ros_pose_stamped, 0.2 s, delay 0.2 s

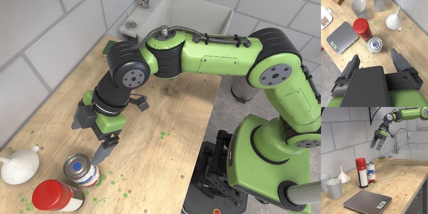R 541 295 1148, 29 47 -83, 85 -52 0, 94. Camera 357 382 1578, 13 -50 -86, -92 -38 8
pose: {position: {x: 0.5410, y: 0.2947, z: 1.1481}, orientation: {x: -0.834, y: -0.469, z: -0.254, w: 0.142}}
gripper: {position: 0.0940}

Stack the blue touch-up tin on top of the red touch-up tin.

finished: true
